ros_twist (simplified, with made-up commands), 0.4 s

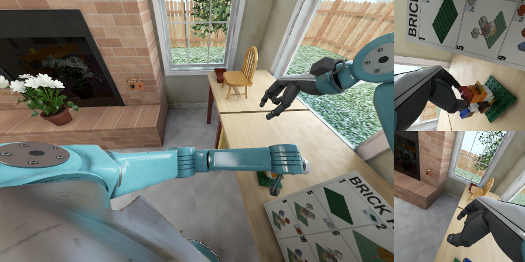R 540 67 346, -22 31 -93, 82 57 0, 27, tips 15 18 125, 16 75 126, 6 43 74. L 550 -69 132, 45 26 -85, -51 86 0, 15, tips 15 -26 125, 15 -67 125, 7 -45 63. Base. Head 36 46. Camera 156 47 584, 56 41 -72, 59 -81 0

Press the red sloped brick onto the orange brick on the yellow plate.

right_twist: {linear: {x: 0.000, y: 0.000, z: 0.000}, angular: {x: 0.00, y: 0.00, z: 0.00}}
right_gripper: {position: 0.026}
right_thumb: {thumb_x: 0.000, thumb_y: 0.000, thumb_z: 0.000}
right_index: {index_x: 0.000, index_y: 0.000, index_z: 0.000}
right_middle: {middle_x: 0.000, middle_y: 0.000, middle_z: 0.000}
left_twist: {linear: {x: -0.001, y: -0.002, z: 0.000}, angular: {x: 0.00, y: 0.00, z: 0.00}}
left_gripper: {position: 0.000}
left_thumb: {thumb_x: 0.002, thumb_y: -0.001, thumb_z: -0.002}
left_index: {index_x: 0.000, index_y: 0.000, index_z: 0.000}
left_middle: {middle_x: 0.000, middle_y: 0.000, middle_z: 0.000}
cmd_vel: {linear: {x: 0.000, y: 0.000}, angular: {z: 0.000}}
head: {pan: 0.00, tilt: 0.00}
